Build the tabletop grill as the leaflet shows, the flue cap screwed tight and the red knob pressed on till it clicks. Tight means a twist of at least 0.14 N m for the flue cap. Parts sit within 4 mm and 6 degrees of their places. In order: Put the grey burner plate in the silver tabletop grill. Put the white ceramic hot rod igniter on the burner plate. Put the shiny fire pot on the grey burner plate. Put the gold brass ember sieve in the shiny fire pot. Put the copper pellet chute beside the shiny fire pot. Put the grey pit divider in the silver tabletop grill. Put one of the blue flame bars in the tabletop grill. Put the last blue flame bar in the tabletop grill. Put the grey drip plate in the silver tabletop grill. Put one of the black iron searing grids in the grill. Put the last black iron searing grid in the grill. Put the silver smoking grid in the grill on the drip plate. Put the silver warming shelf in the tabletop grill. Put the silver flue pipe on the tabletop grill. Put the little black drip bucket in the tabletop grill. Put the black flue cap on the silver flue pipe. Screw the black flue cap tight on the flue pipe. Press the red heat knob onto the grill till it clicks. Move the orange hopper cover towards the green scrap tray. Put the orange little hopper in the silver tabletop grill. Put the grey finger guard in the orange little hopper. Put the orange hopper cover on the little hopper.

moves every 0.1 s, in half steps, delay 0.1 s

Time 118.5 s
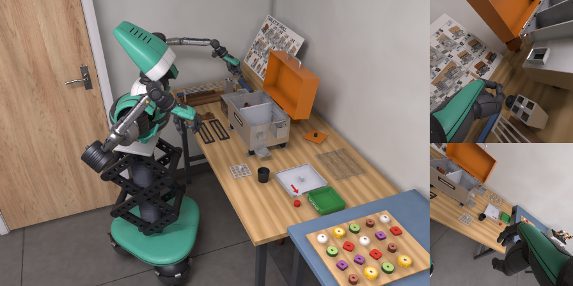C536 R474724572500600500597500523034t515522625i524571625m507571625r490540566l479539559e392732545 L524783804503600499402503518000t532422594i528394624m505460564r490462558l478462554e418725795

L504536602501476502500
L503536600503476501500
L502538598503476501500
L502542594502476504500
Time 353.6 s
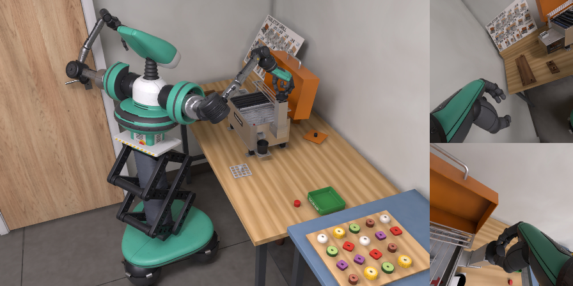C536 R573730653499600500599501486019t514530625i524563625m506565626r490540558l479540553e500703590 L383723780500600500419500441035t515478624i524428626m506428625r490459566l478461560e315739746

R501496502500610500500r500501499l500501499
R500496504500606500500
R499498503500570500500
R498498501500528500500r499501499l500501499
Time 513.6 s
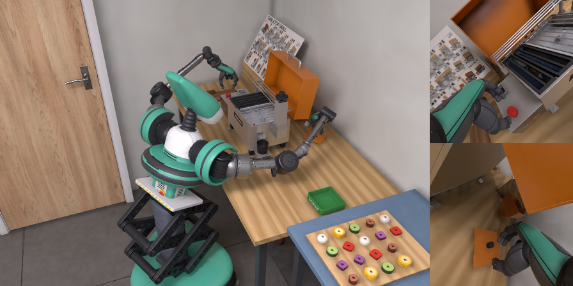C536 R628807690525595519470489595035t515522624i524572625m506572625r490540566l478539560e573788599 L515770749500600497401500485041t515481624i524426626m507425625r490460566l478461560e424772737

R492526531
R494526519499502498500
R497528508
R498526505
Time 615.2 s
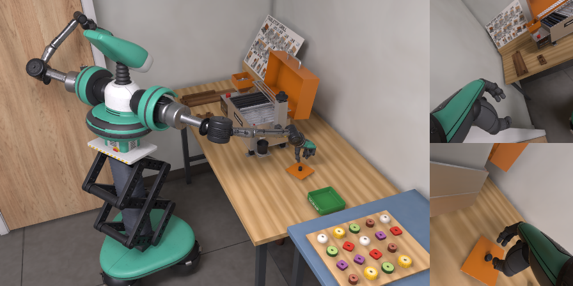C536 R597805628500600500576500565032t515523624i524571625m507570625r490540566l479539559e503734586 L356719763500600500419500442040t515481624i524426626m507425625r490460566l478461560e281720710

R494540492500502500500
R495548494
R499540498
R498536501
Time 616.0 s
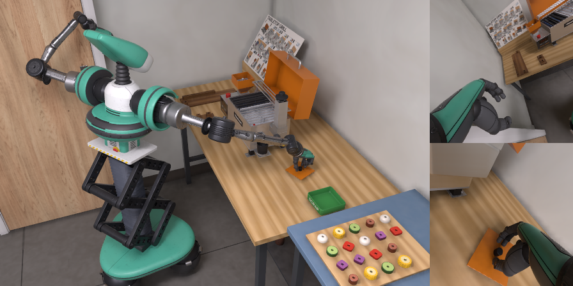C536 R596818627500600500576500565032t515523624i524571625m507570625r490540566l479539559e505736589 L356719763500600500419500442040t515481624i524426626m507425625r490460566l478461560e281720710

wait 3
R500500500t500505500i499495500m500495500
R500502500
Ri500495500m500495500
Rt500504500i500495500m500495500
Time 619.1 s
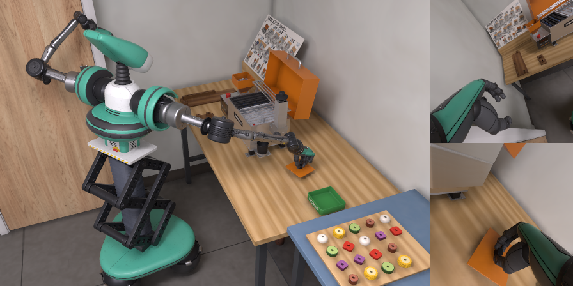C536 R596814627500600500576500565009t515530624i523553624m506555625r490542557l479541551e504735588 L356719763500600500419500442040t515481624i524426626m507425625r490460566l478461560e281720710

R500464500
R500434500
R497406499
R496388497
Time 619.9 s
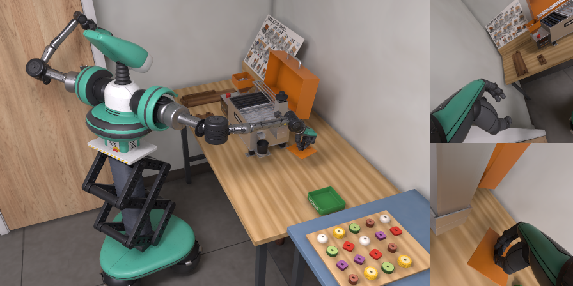C536 R596784627500600500576500565009t515530624i524553624m506555625r490543556l478542551e500731581 L356719763500600500419500442040t515481624i524426626m507425625r490460566l478461560e281720710

R497386499
R498386501
R498386501
R498386501
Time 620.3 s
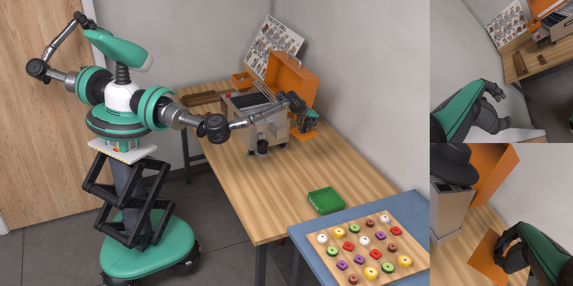C536 R596760627501600500576500565009t515530624i524553624m506555625r490543556l478542551e501730583 L356719763500600500419500442040t515481624i524426626m507425625r490460566l478461560e281720710

R499388503
R499390503501498502500
R497392508t499515496i499496499
R493404517e520456564
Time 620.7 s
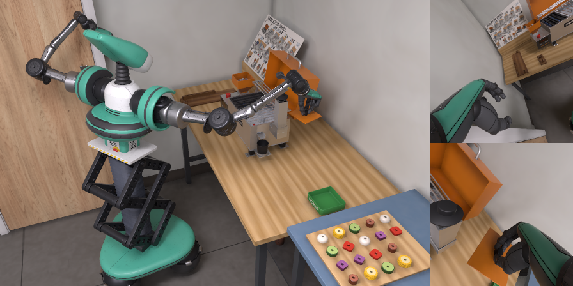C536 R596736627500600500576499565009t515530624i524553624m506555625r490543556l478542551e507727593 L356719763500600500419500442040t515481624i524426626m507425625r490460566l478461560e281720710

R487418532
R480436547497502499500
R470458563497504499500
R464476578497506499500
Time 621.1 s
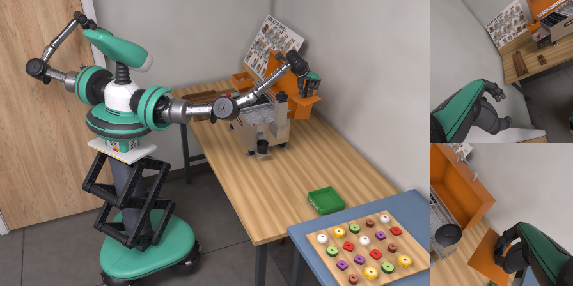C536 R593717634500600500577500564009t515530624i524553625m506555625r490543556l478542551e511720604 L356719763500600500419500442040t515481624i524426626m507425625r490460566l478461560e281719709

R460492591499508498500
R456502600500508500500
R453508604500506500500
R452508607500506500500
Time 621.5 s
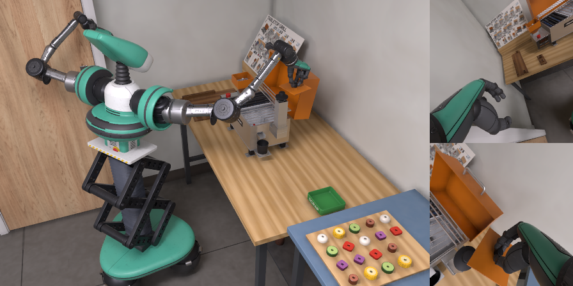C536 R585716650501600499580500560009t515530624i524553625m506555625r490543556l478542551e511723604 L356719763500600500419500442040t515481624i524426626m507425625r490460566l478461560e281719709

R451508605500506500500
R451508605500508500500
R453508604500508500500e508496537
R453508604500506500500e510494540
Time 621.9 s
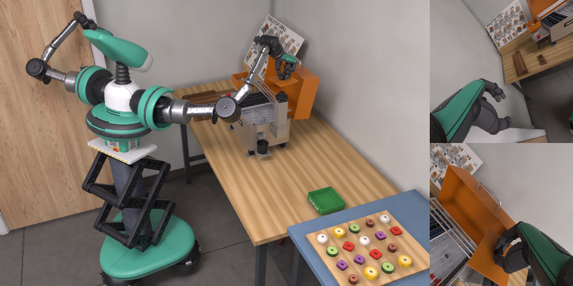C536 R574719675502600499583499555009t515530624i524553625m506555625r490543556l478542551e513724610 L356719763500600500419500442040t515481624i524426626m507425625r490460566l478461560e281719709

R452506602500506500500e509492547
R453508604500508500500e507494557
R454508606500508500500
R451508605500506500500
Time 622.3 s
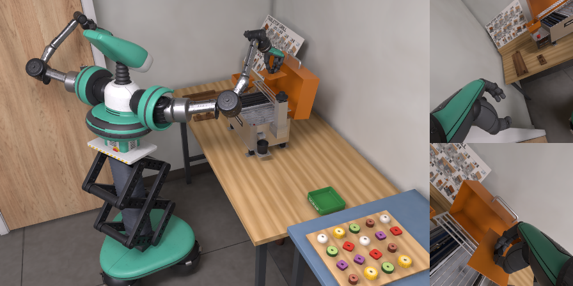C536 R565721694502600499586499552009t515530624i524553625m506555625r490543556l478542551e514722619 L356719763500600500419500442040t515481624i524426626m507425625r490460566l478461560e281720710

R452508602500506500500
R452508602500508500500
R453508604500508500500t498515495i499497499m500488493
R451508605501506497500
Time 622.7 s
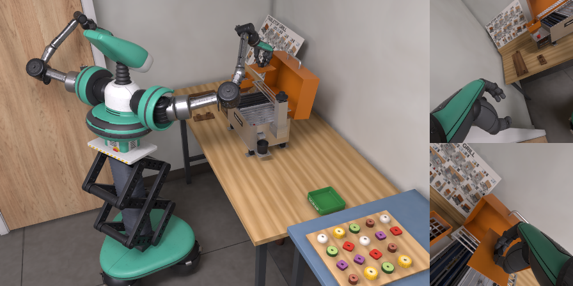C536 R555723715502600498588499547009t515530624i524553625m506555625r490543556l478542551e514720635 L356719763500600500419500442040t515481624i524426626m507425625r490460566l478461560e281720710

R451508605501506497500e476482583
R452510602499508498500e468478585
R455510598500508500500
R458520592500506500500t501517495i499498499
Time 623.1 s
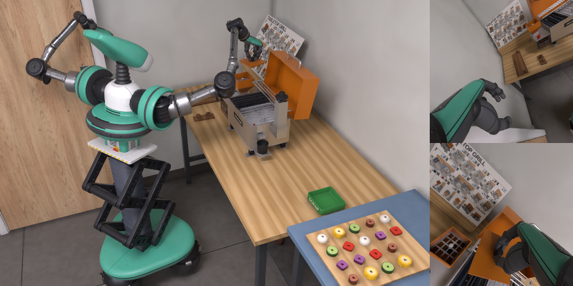C536 R543725740503600498591499542010t513529624i523553625m509555625r490543556l478542551e506716657 L356719763500600500419500442040t515481624i524426626m507425625r490460566l478461560e281720710

R465528579501506497500
R471542561501506497500
R480556544
R488568529
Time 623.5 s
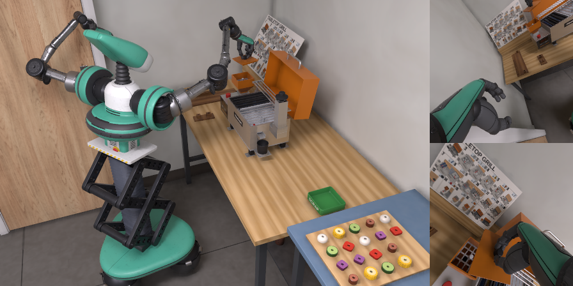C536 R537731754503600498592498538010t513529624i523553625m509555625r490543556l478542551e501717667 L356719763500600500419500442040t515481624i524426626m507425625r490460566l478461560e281720710

R494578514t502517495m496488493
R497576506
R499562503e511526487
R500538500
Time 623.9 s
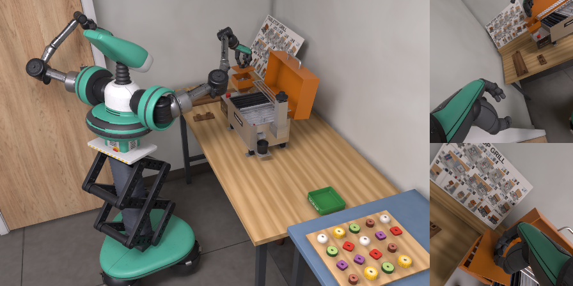C536 R535746758503600498592498538009t514530624i523554625m505554624r490543556l478542551e502725668 L356719763500600500419500442040t515481624i524426626m507425625r490460566l478461560e281720710

R499516498
Ri499495498m501489494
hold
hold
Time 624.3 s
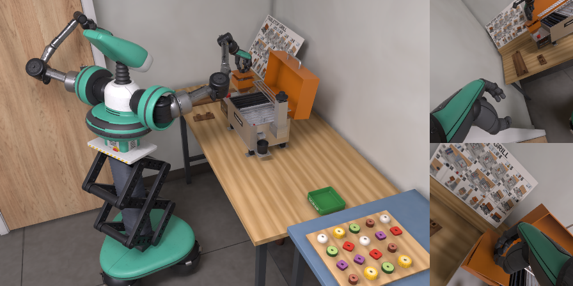C536 R535752758503600498592498538009t515530624i523554625m505554624r490543556l478542551e503726666 L356719763500600500419500442040t515481624i524426626m507425625r490460566l478461560e281719709

hold
hold
hold
R498502496500512491500
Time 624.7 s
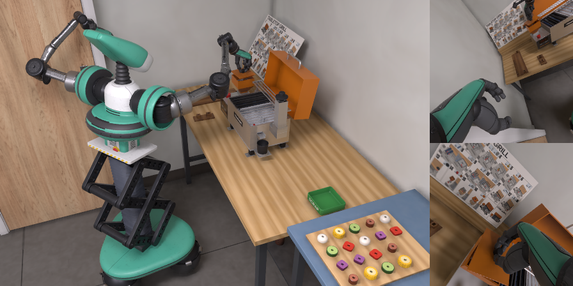C536 R535752758503600498592498538009t515530624i523554625m506554624r490543556l478542551e503726666 L356719763500600500419500442040t515481624i524426626m507425625r490460566l478461560e281719709

R495508496499524485500
R496512497499518489500
R497512499
R499508498
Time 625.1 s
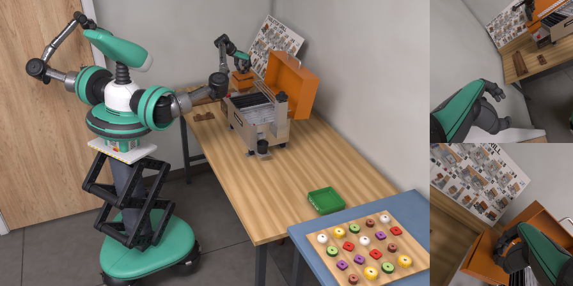C536 R534754758510599497596491528009t515530624i523554625m506554624r490543556l478542551e502727668 L356719763500600500419500442040t515481624i524426626m507425625r490460566l478461560e281719709

hold
R500500500
R496500502
R495500503
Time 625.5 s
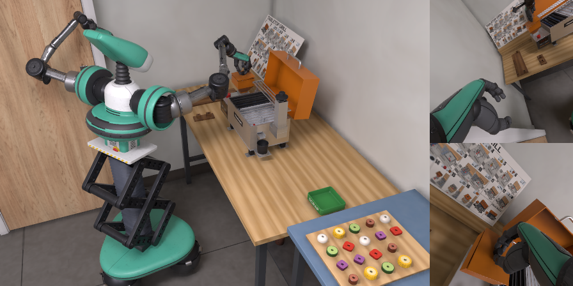C536 R534755758510599497596492528009t515530624i523554625m506554624r490543556l478542551e502728668 L356719763500600500419500442040t515481624i524426626m507425625r490460566l478461560e281719709

R494498501
R497498499502500504500
R500500500504500507500
R504502498505500509500
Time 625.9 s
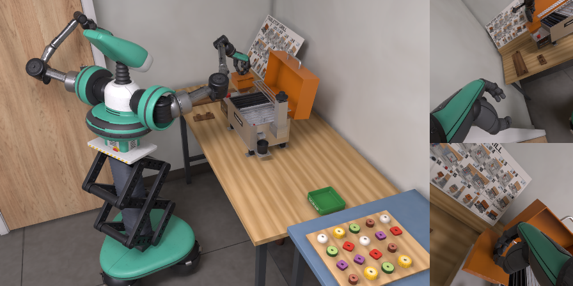C536 R534755758508600498596493528009t515530624i523555625m506554624r490543556l478542551e502728668 L356719763500600500419500442040t515481624i524426626m507425625r490460566l478461560e281719709

R504504498504500507500
R504506498503500505500
R502508499
R501506497
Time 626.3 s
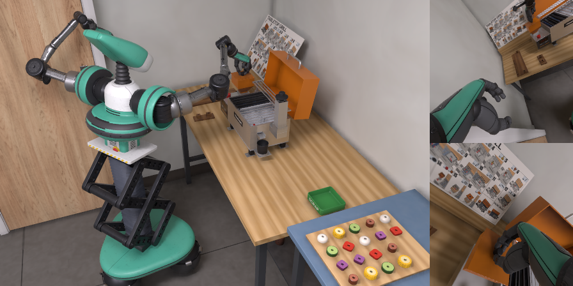C536 R534756758503600500596497528009t515530624i523555625m506554624r490543556l478542551e503729667 L356719763500600500419500442040t515481624i524426626m507425625r490460566l478461560e281719709

hold
hold
hold
hold
Rt499516495
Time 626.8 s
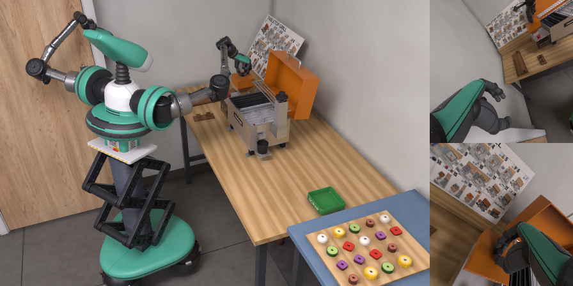C536 R534757758504600500596497528009t515530624i523555625m506554624r490543556l478542551e503729666 L356719763500600500419500442040t515481624i524426626m507425625r490460566l478461560e281719709

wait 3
R499500498t499508498i500498499m499494497
Rt501500500i500499500m500499500
Rt500499500i500501500m500501500
Rt500498500i500502500m500502500
Rt500498500i500502500m500502500
R500500500t500497500i500503500m500503500
Rt500493500i500512500m500512500r500500503l501498502
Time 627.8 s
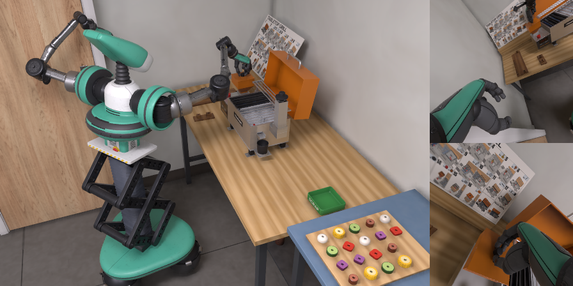C536 R534757757503600500596497528014t515527624i524557625m506556625r490543556l478542551e503729666 L356719763500600500419500442040t515481624i524426626m507425625r490460566l478461560e281719709

Rt500493500i500513500m500514500r500499504l500499503
Rt500496500i500511500r500497504l501498505
Rt499500500m500505501r500498505l500499504
Rt500501500r500500504
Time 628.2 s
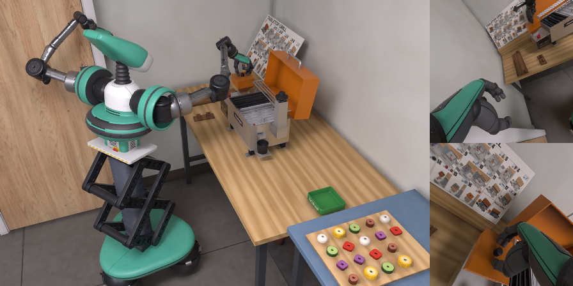C536 R534757757503600500596497528034t515521624i524570625m506570625r490540560l479540555e503729666 L356719763500600500419500442040t515481624i524426626m507425625r490460566l478461560e281719709

Rr500500504l500500502
Rt500501500l500500502
Rr500500502
R500492500
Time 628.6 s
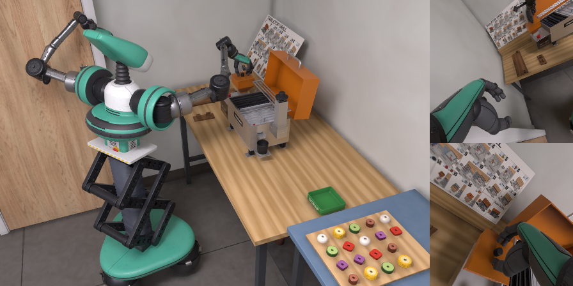C536 R534757757503600500596497528034t515522624i524571625m506571626r490540565l478540558e503729666 L356719763500600500419500442040t515481624i524426626m507425625r490460566l478461560e281719709

R500476500r500500501l501500501
R499454498
R497434499
R497440499
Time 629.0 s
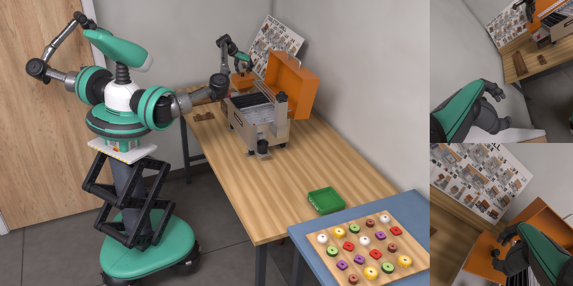C536 R534750757503600500596497528034t515522624i524571625m506571626r490540566l479540559e502726668 L356719763500600500419500442040t515481624i524426626m507425625r490460566l478461560e281719709

R497468499
R501492497
hold
hold
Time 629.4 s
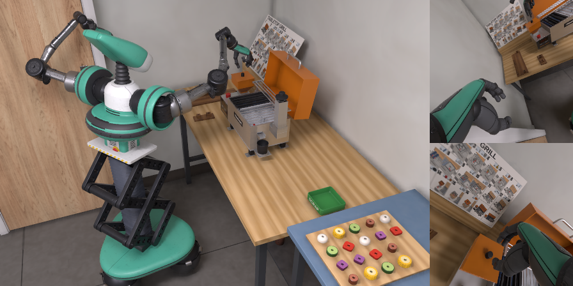C536 R534744757503600500596497528034t515522624i524571625m506571626r490540566l479540559e501724668 L356719763500600500419500442040t515481624i524426626m507425625r490460566l478461560e281719709

hold
hold
R488488490t500494500i500506500m500506500
R478476480t500489500i500511500m500512500
